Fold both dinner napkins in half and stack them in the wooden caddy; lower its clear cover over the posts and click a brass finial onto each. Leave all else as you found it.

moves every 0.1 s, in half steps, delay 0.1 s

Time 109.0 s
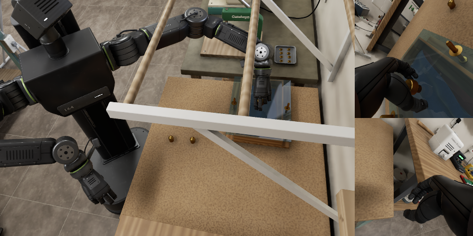C552 R420694331500600500567500425020t513523605i520556605m506555605r492534555l482533550e335621336 L554714427514599493526503597042t512490604i520435605m505435605r491466556l482467550e496659492

Lt501495500
Lt501494500i500503500m500503500l500500499
Lt501488499i499506499m500505499r500500498l500500498
Lt502483498i499507499m500507498
Lt501499500i500497500m500498500r500500501l500500501
L497492500r500500501
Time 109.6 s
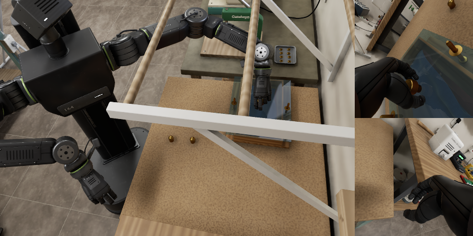C552 R420694331500600500567500425020t513523605i520556605m506555605r492534555l482533550e335621336 L554714427514599493526503597025t512479604i519441605m505441604r492466554l482467549e496659492

L497474500t500509501r500500501l500500501
L494452499500498500500t500507501
L492430496500496500500t500502500
L477426488501490504500
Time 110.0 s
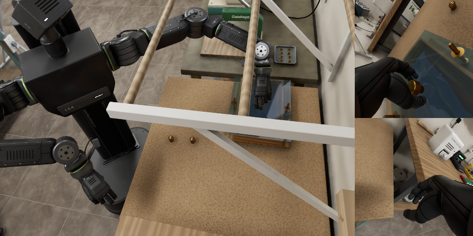C552 R421694331500600500567500425020t513523605i520556605m506555605r492534555l482533550e335621336 L554710426514599493525503597039t512487605i520435605m505436605r492466555l482467550e495659493

L458438470504480512500
L441454455505472516500t500499500
L430468448508468519500
L433478451507468518500
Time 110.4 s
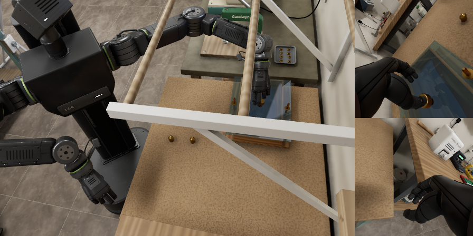C552 R420694331500600500567500425020t513523605i520556605m506555605r492534555l482533550e335621336 L547700421509600497514502599038t513487604i520435605m505436605r492466555l482467550e494658495

L445482460505474516500
L460488473503482510500
hold
L489496493500496503500
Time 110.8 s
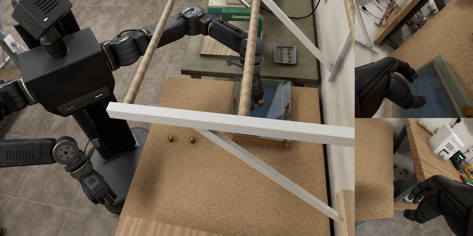C552 R420694331500600500567500425020t513523605i520556605m506555605r492534555l482533550e335621336 L539698415502600501500499600038t513486605i520435605m505436605r492466555l482467550e494658495

hold
hold
hold
B499500500
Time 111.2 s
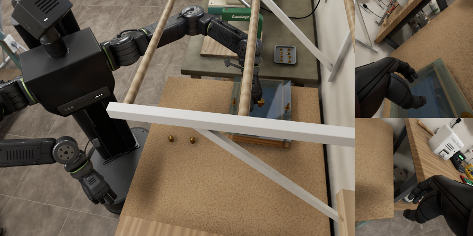C552 R421694331500600500567500425020t513523605i520556605m506555605r492534555l482533550e335621336 L538698415500600500499500600038t513486605i520435605m505436605r492466555l482467550e494658495

B491498500
B477495500
B465492500
B462491500
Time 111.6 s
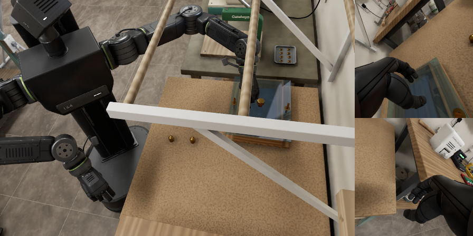C552 R415694337500600500567500425020t513523605i520556605m506555605r492534555l482533550e329621343 L533698421500600501499499600038t513486605i520435605m505436605r492466555l482467550e488658502

B469493500
B485497500
hold
hold
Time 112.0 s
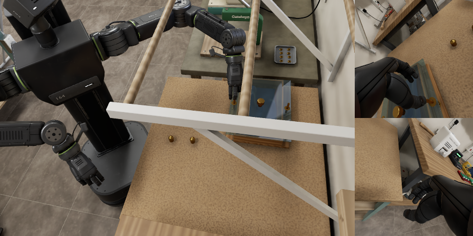C552 R409693345500600500567500425020t513523605i520556605m506555605r492534555l482533550e324621349 L527697428501600500499500600038t513486605i520435605m505436605r492466555l482467550e483657508

hold
hold
hold
hold
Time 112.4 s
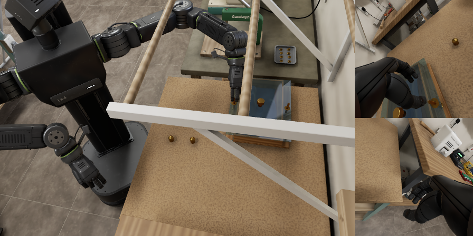C552 R410693344500600500567500425020t513523605i520556605m506555605r492534555l482533550e324621349 L528698428501600500499500600038t513486605i520435605m505436605r492466555l482467550e483658508

hold
hold
hold
hold
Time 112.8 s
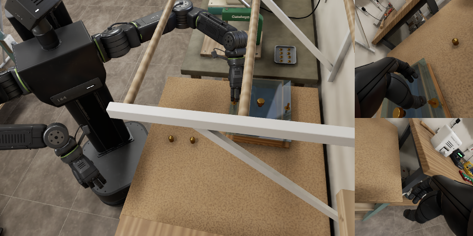C552 R410694344500600500567500425020t513523605i520556605m506555605r492534555l482533550e324621349 L528698428500600500499500600038t513486605i520435605m505436605r492466555l482467550e483658508

L483502495500502500500
L466510486500504500500
L436520475500506500500
L410528465500508500500
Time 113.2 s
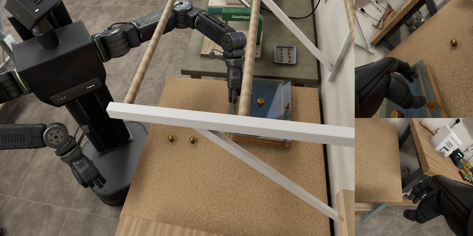C552 R410694344500600500567500425020t513523605i520556605m506555605r492534555l482533550e324621349 L524699426501600500501500600038t513486605i520435605m505436605r492466555l482467550e483658509

L388536457500512500500
L377540452498512501500
L370542450498514501500
L369542449498514501500e509500485
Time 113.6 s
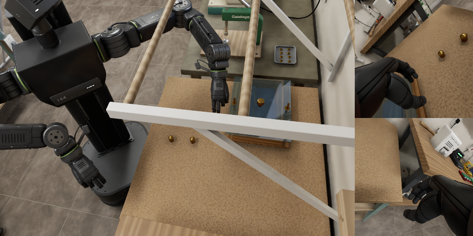C552 R410694344500600500567500425020t513523605i520556605m506555605r492534555l482533550e324621349 L506706418501600501507499600038t513486605i520435605m505436605r492466555l482467550e482657510

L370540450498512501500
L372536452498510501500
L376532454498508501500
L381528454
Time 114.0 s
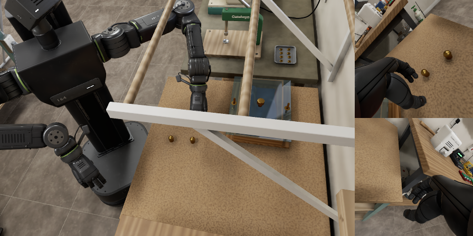C552 R410694344500600500567500425020t513523605i520556605m506555605r492534555l482533550e324621349 L486712410501600500513500599038t513486605i520435605m505436605r492466555l482467550e485657506

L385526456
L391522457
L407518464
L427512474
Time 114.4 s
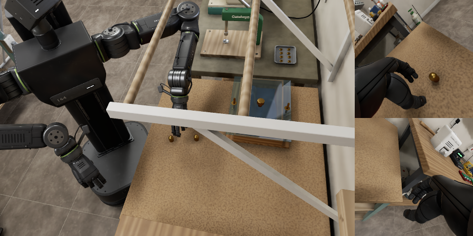C552 R410694344500600500567500425020t513523605i520556605m506555605r492534555l482533550e324621349 L469716402501600500514500599038t513486605i520435605m505436605r492466555l482467550e490655496

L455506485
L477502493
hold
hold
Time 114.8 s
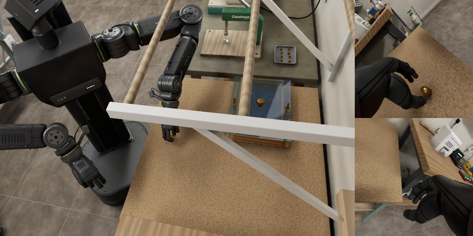C552 R410694344500600500567500425020t513523605i520556605m506555605r492534555l482533550e324621349 L463717400501600500514500599038t513486605i520435605m505436605r492466555l482467550e491655492

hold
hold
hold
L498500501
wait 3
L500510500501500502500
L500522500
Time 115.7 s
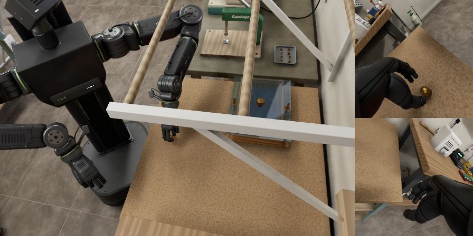C552 R410694344500600500567500425020t513523605i520556605m506555605r492534555l482533550e324621349 L463718400500600500514500599038t513486605i520435605m505436605r492466555l482467550e491655492

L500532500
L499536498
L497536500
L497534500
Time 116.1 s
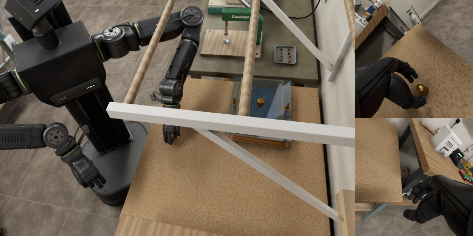C552 R410694344500600500567500425020t513523605i520556605m506555605r492534555l482533550e324621349 L464723400500600500514500599038t513486605i520435605m505436605r492466555l482467550e492656490

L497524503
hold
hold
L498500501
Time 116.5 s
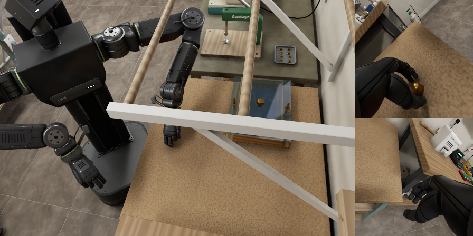C552 R410694344500600500567500425020t513523605i520556605m506555605r492534555l482533550e324621349 L464727400500600500514500599038t513486605i520435605m505436605r492466555l482467550e492657489

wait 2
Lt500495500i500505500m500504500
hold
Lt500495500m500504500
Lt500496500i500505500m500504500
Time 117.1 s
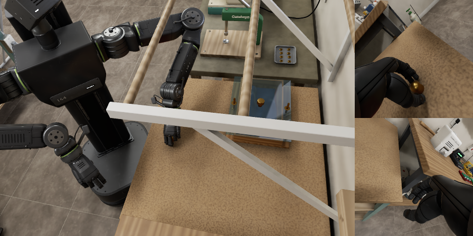C552 R410694344500600500567500425020t513523605i520556605m506555605r492534555l482533550e324621349 L464727400500600500514500599029t513482605i520440605m505440605r492466555l482467550e492657489

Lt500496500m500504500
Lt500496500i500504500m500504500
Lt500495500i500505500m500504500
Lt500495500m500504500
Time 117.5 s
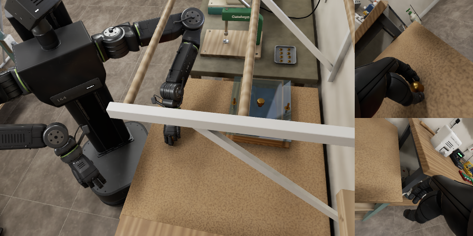C552 R410694344500600500567500425020t513523605i520556605m506555605r492534555l482533550e324621349 L464727400500600500514500599020t513477605i520445605m505445605r492466555l482467550e492657489

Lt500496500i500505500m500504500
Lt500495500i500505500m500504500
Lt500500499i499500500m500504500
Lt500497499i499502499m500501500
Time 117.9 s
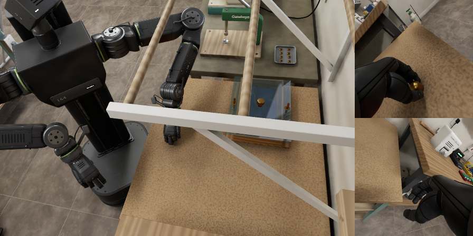C552 R410694344500600500567500425020t513523605i520556605m506555605r492534555l482533550e324621349 L464727400500600500514500599014t513475605i520448606m505448605r492466555l482467550e492657489

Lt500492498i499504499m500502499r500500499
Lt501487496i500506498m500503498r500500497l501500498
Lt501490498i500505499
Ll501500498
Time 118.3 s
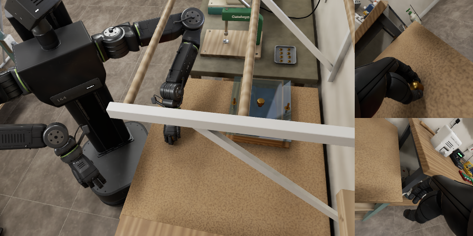C552 R410694344500600500567500425020t513523605i520556605m506555605r492534555l482533550e324621349 L464727400500600500514500599012t513473604i520449605m505448605r492466553l482467548e492657489

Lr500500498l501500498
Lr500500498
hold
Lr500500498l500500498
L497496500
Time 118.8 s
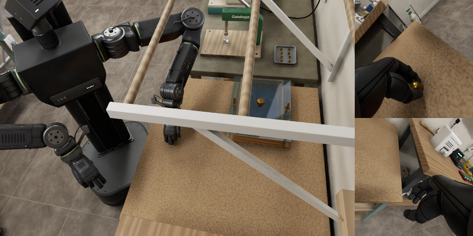C552 R410694344500600500567500425020t513523605i520556605m506555605r492534555l482533550e324621349 L464727400500600500514500599012t513473605i521449606m505448605r492466551l483467546e492657489

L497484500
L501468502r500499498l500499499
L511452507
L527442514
